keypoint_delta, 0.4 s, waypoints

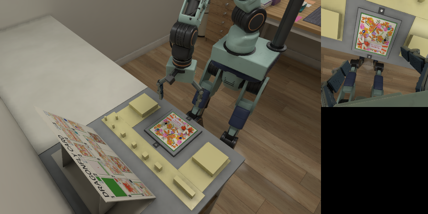R 71 615 600, 0 100 -1, -96 1 28, 131. Base. Camera 778, 0 74 68, 100 0 0

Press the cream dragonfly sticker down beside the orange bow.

R499497500506500499493500503 B500500500
